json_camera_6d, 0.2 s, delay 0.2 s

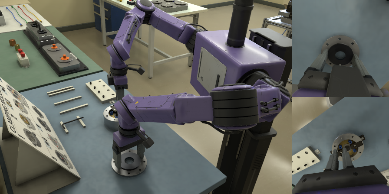R -108 9 1090, -2 85 53, 25 52 -82, 17. L -57 214 895, -3 85 53, 83 -27 48, 79. Base. Camera 680, 2 -85 -53
{"right": {"position": [-0.108, 0.009, 1.090], "rotation": [0.967, -0.117, 0.226, 0.253, 0.520, -0.816], "gripper": 0.017}, "left": {"position": [-0.057, 0.214, 0.895], "rotation": [-0.553, -0.453, 0.699, 0.833, -0.274, 0.481], "gripper": 0.079}, "base": [0.000, 0.000, 0.000]}

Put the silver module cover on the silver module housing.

{"right": {"position": [-0.139, -0.014, 1.128], "rotation": [0.778, -0.321, 0.540, 0.628, 0.427, -0.651], "gripper": 0.022}, "left": {"position": [-0.057, 0.168, 0.873], "rotation": [-0.780, -0.346, 0.521, 0.625, -0.401, 0.670], "gripper": 0.068}, "base": [0.000, 0.000, 0.000]}
